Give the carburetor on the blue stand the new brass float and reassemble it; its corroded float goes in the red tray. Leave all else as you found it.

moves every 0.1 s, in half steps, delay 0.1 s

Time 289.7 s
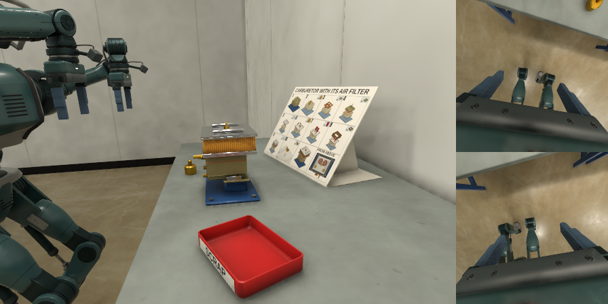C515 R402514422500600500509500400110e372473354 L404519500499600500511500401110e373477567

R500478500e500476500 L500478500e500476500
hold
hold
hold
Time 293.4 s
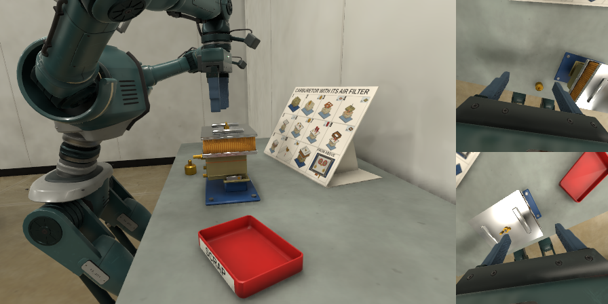C515 R498516411500600500473500404087e467467340 L494524488500600500513500401084e465476555

R528552562500596500460e543490558 L474546529500494500460
R524550555500592500460e537494555 L487524516500498500460
R522546546500584500466e529496548 L495510504498500501466
R514538530500550500500 L500500500
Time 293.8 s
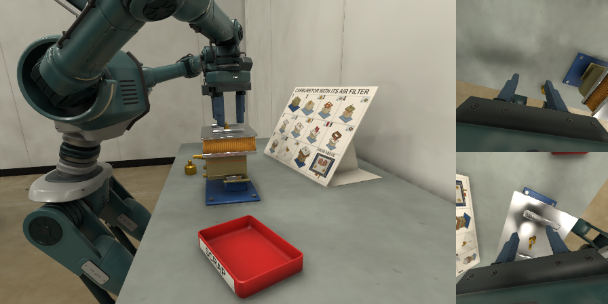C515 R503527423500600500419500441051e476465352 L489532493500600500516500401048e460481562

R507532515500520500500
R505522509
R499526506501500502500
R499528506
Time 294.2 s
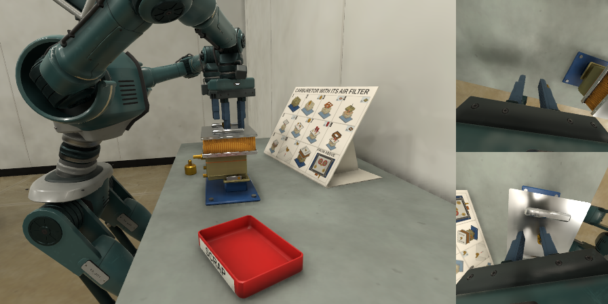C515 R505530426501600500411501454031e479465357 L489532493500600500516500401027e460481562

hold
hold
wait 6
L507502502
hold
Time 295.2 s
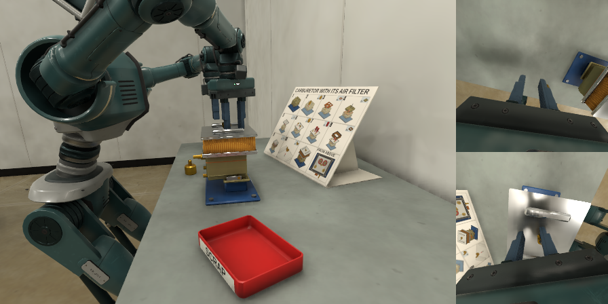C515 R505530426501600500411501455031e479465357 L489532493500600500516500401027e460481562

L505502503
hold
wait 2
R501518507e507500505 L504492502e502486499
R501502507e507482505 L504476502e502468499
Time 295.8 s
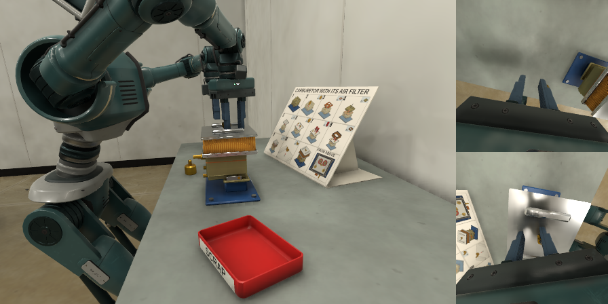C515 R505530426501600500411501455031e479465357 L489532493500600500516500401027e460481562

R501480507e505466503 L503458500e502456499
R501458507e501458502 L501450502e502452499
R498444507e500454500 L498450501e502454499
R497450505e500456500 L498460501e500458500
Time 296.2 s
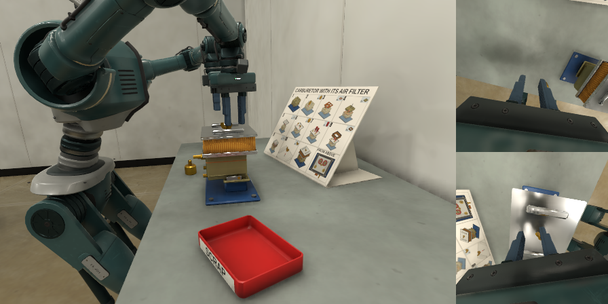C515 R505525427500600500411500454030e480459357 L490523493500600500516500401027e460473562

R499474498e503468500 L500476500e500468500
hold
hold
hold
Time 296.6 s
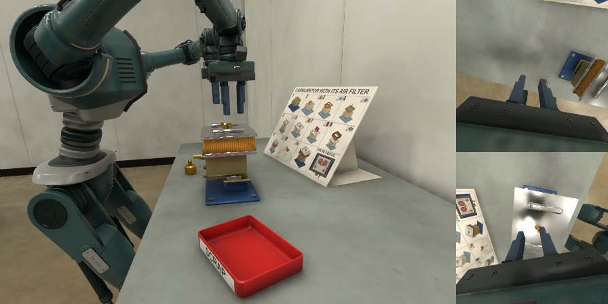C515 R505520427500600500411500454030e480452357 L490518493500600500516500401027e460467562

L500500500
hold
R498500501500492500500
R496500501500474500500
R490502503500448500500
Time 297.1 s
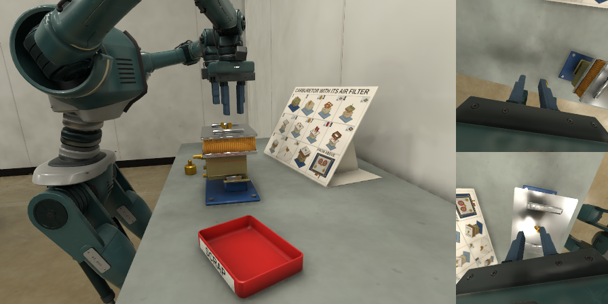C515 R505520427500600500412500453030e480453357 L490518493500600500516500401027e460467562

R484502503502422499500
R483502504502408499500e501510494
R483504504503404500500e502510496
R485508504501418502500
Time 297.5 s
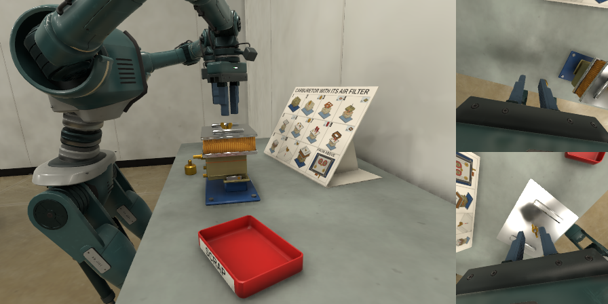C515 R502520427500600501446501416030e480455356 L490519493500600500516500401027e460467562

R490522500500446500500
R494534499500472500500
R498542501500490500500
R498536501500498500477
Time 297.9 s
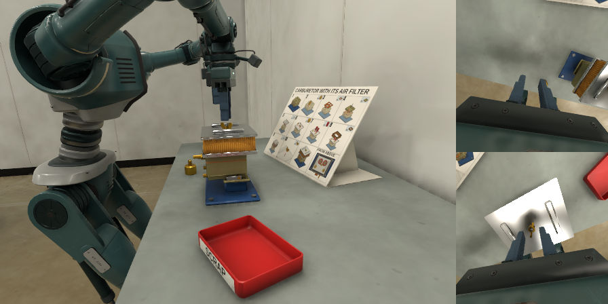C515 R500525428500600501486501401030e482459356 L490518493500600500516500401027e460467562

R498522501
R500510500
hold
hold
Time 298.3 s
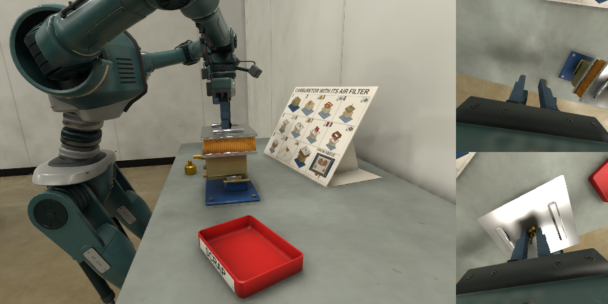C515 R500530428500600501487501401014e482461356 L490518493500600500516500401027e460467562

hold
R500500500500490500500
R500500500500468500500
R500500500500460500500
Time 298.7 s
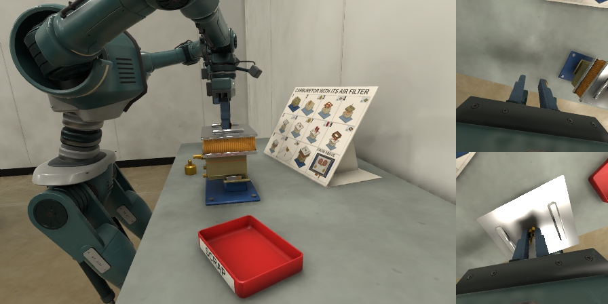C515 R500530428500600501492501400013e482461356 L490519493500600500516500401027e460467562

R500500500500474500500
hold
hold
R500498500500500500525
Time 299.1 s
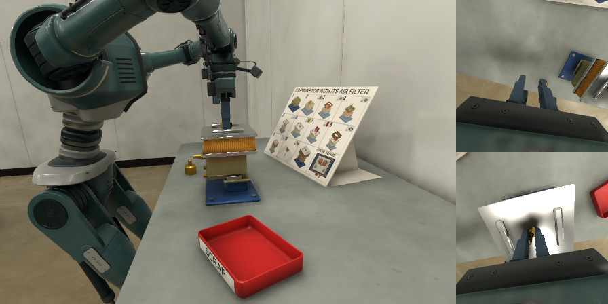C515 R500530428500600501508501400013e483462356 L490518493500600500516500401027e460467562

hold
R500494500
R500492500
R502486499
R498482494502504499500
R476484483502516499500e482482481
R454496473500528500500e476486471
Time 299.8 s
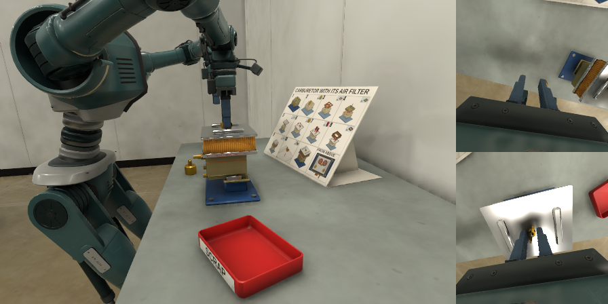C515 R499527427500600501506501400029e481460354 L490518493500600500516500401027e460467562

R464500462498534501500
R489500458498536501500
R520502461498536501500
R542502473500536500500
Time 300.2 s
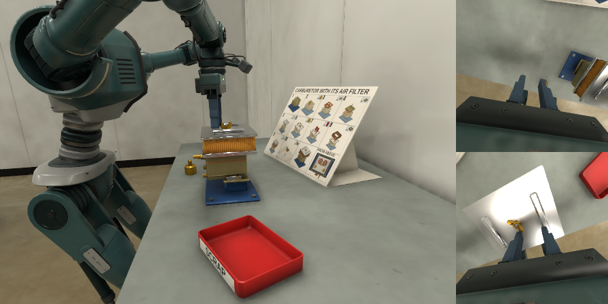C515 R494527421501600501485501401038e477459348 L490519493500600499516499401027e460467562

R552500497500536500500
R544500519500536500500
R517500540500536500500
R491500552499536498500
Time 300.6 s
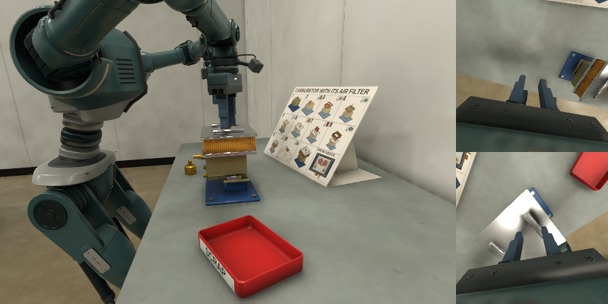C515 R502527419500600501460501409038e477460349 L490518493500600500516500401027e460467562

R464500550499536498500e517478540
R445500537500536500500e507476525
R440498513500536500500
R450498486500536500500
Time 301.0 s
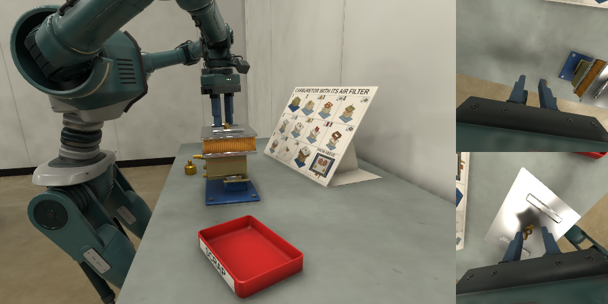C515 R496527428501600500437501422038e481457356 L490519493500600500516500401027e460467562

R475500463500536500500
R499500452501536502500
R526500456500536500500
R542500473500536500500
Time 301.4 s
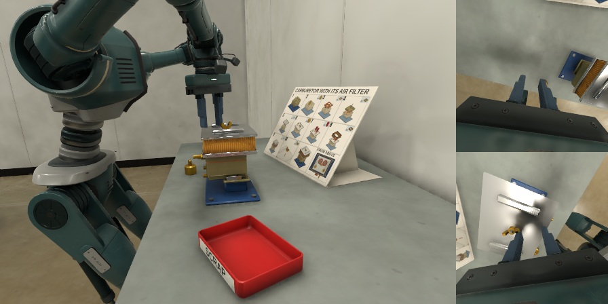C515 R491527421501600501417501444038e476456349 L490518493500600500516500401027e460467562

R542500504500534500500
R535500531498536501500
R516500554499536498500e528482557
R495500566499536498500
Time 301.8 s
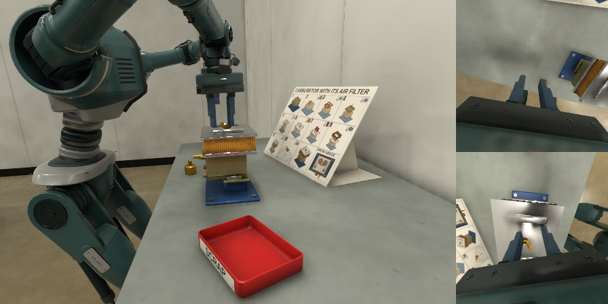C515 R499527423500600500405500467038e479455354 L490518493500600500516500401027e460467562

R472500557500536500500
R458500537500534500500
R454500504502534499500
R460500476502536499500
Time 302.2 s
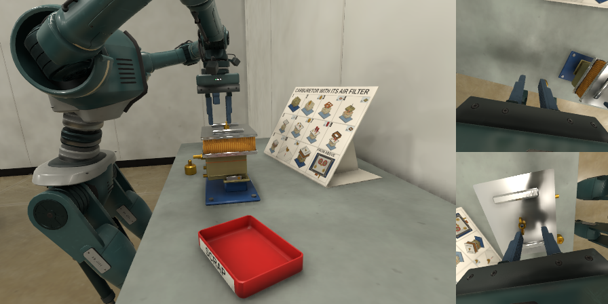C515 R493527433501600499400501493039e482452361 L490519493500600500516500401027e460467562

R479500455500536500500
R501500450498536501500
R525500461498536501500e482498471
R541498484500536500500 L500500500
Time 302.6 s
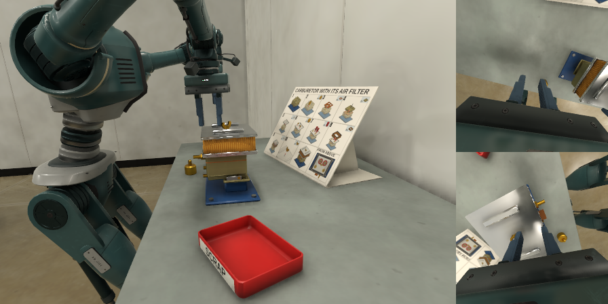C515 R490527426501600500401501516038e478452355 L490518493500600500516500401027e460467562

R548498518500536500500
R545500543500536500500
R528500560500536500500
R505500563499534498500
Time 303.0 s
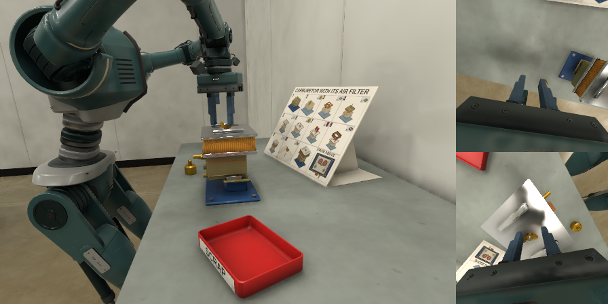C515 R498527427500600500409500541038e480451358 L490518493500600500516500401027e460467562

R478500546499534498500
R461500522500536500500
R454498491502536499500e487480490
R459498469500536500500e479480471
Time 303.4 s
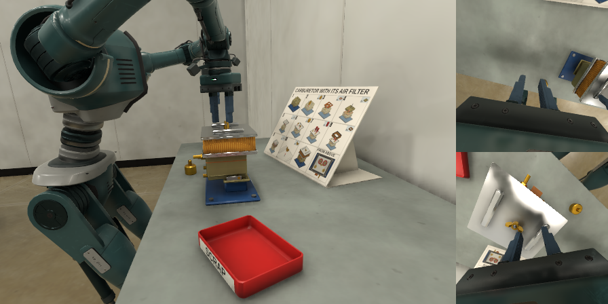C515 R496527437501600499422501563038e483449367 L490519493500600500516500401027e460467562

R477500457501536502500e477490459
R505500455500536500500
R536500471498536501500
R555500491498536501500
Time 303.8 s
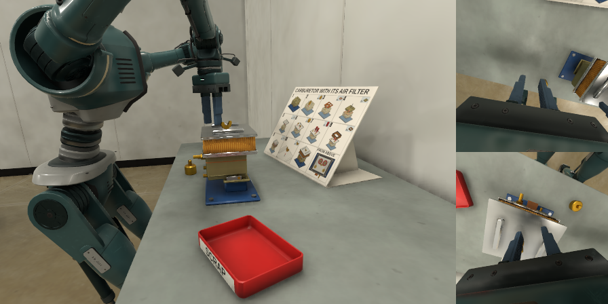C515 R492526429501600499444501583038e478447360 L490518493500600500516500401027e460467562

R561500517500536500500
R555500530499534498500
R519500508499520498500
R482500478
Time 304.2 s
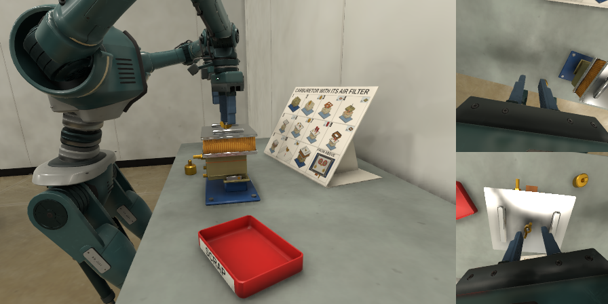C515 R502526431500600499464501593038e481447364 L490518493500600500516500401027e460467562

R477500472
R490500488
R500500500500500500500
hold
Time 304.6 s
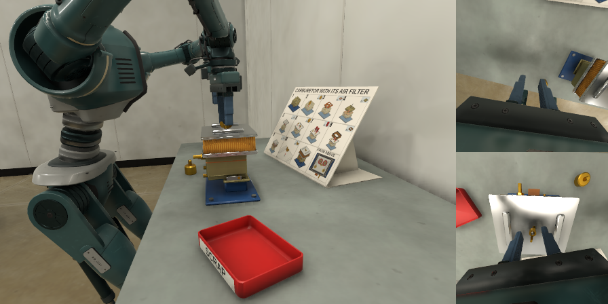C515 R500526427500600499466501594038e479447360 L490518493500600500516500401027e460467562

R500500500500502500500
R500508500500504500500
R500514500500506500469
R500512500500506500500
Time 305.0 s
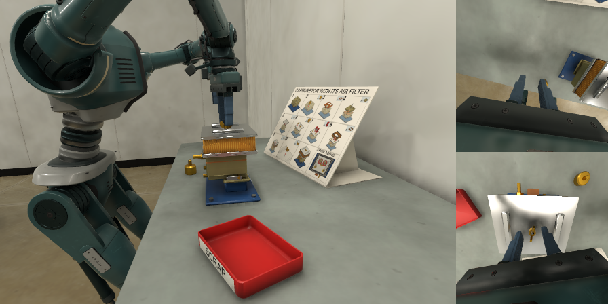C515 R500527428500600499468501595038e479447361 L490518493500600500516500401027e460467562

R500508500
hold
hold
hold
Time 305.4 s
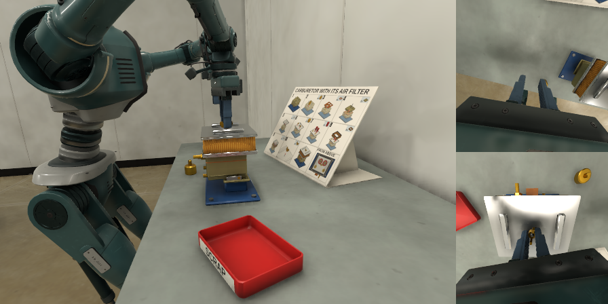C515 R500529428500600499471501596014e480448361 L490518493500600500516500401027e460467562

R500502500500492500500
R500502500500456500500e502504499
R500500500500416500500
R500500500501396502500
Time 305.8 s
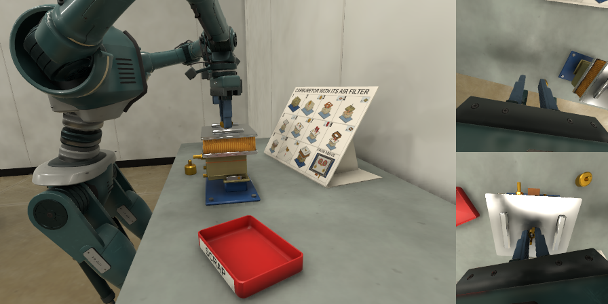C515 R500529428500600499459501591013e480448361 L490518493500600500516500401027e460467562

R500500500501392502500e504518492
R500500500500392500500
R500500500500390500500
R500500500501392502500e504516492
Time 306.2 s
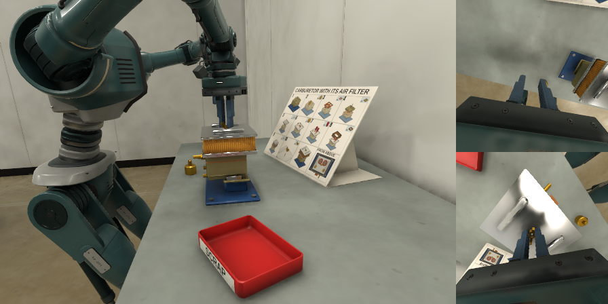C515 R500529428501600499407501537013e481452359 L490519493500600500516500401027e460467562

R500500500501392502500
R500500500501390502500
R500500500501390502500
R498500501501392502500e502512496
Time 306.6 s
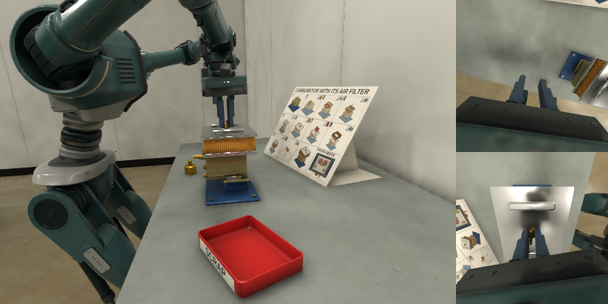C515 R500529428501600500408501460013e481456357 L490518493500600500516500401027e460467562

R498500501501392502500
R500500500503392500500
R500500500503390500500e502514496
R500500500500392500500
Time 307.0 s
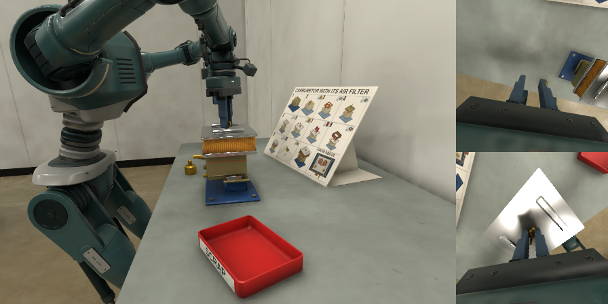C515 R500529428500600501463501407013e482459356 L490519493500600500516500401027e460467562

R498500501500398500500
R498498501500434500500
R500496500500474500500
R500496500
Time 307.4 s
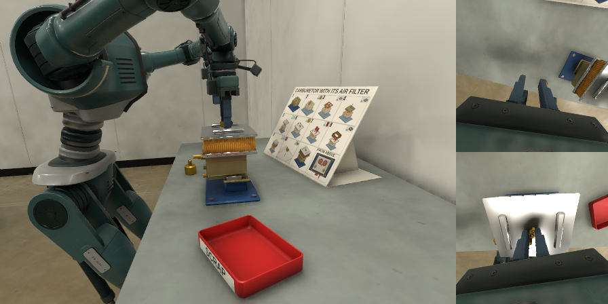C515 R500529428500600501528501404013e482461355 L490519493500600500516500401027e460467562

hold
hold
hold
R500480500
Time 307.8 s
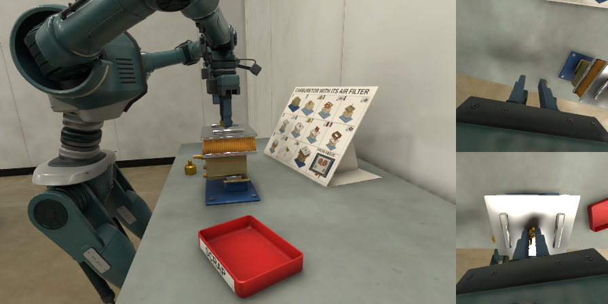C515 R500528428500600501530501405013e482461355 L490518493500600500516500401027e460467562

R499460498
R494450487500504500500e483474486
R487458469500508500500e473478470
R479480442500516500500e461494446
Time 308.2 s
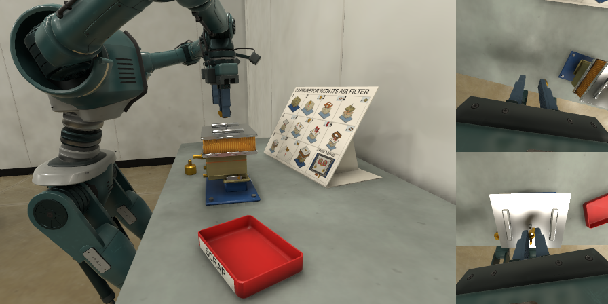C515 R498519425500600501527501404013e479457352 L490519493500600500516500401027e460467562

R467504419500524500500e448512427 L500500497
R461520405498526501500e436524415 L504498479
R460524404498526501500e427530417 L507498455502502499500
R462534407498528501500 L512498426502504499500
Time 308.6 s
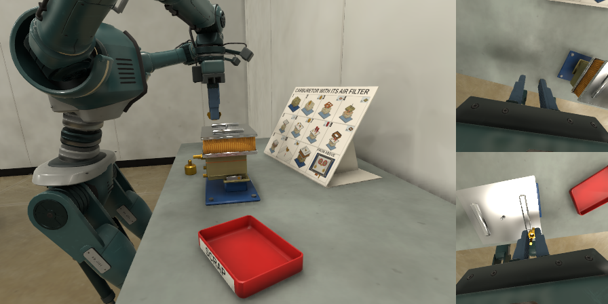C515 R492521409500600501512501401013e470460340 L490518491500600500516500401027e461467561

R465544410500528500500 L515498405500504500500
R467558416500528500500 L518498392500504500500
R469566424498528501500 L517498391500504500500
R469570427498528501500 L517498391500506500500e547488397
